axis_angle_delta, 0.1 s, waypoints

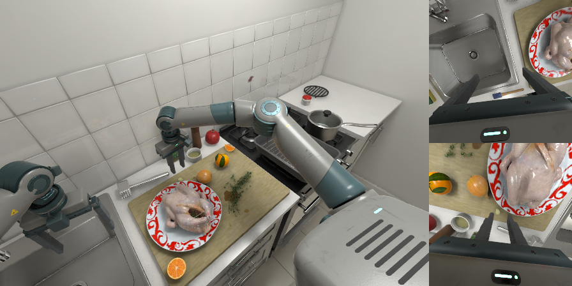R 703 34 137, 4 3 -100, -26 97 2, 39. L 527 377 220, 0 0 -100, -3 -100 0, 126. Base. Camera 111 161 788, 66 -35 -67, -50 -86 -4

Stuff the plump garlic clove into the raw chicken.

right position: 1.5 -0.1 -2.7; rotation: -0.25 -0.95 0.20 1.1; gripper: 4.2
left position: 0.0 0.0 0.0; rotation: 0.13 0.26 0.96 0.2
base: 0.0 0.1 0.0
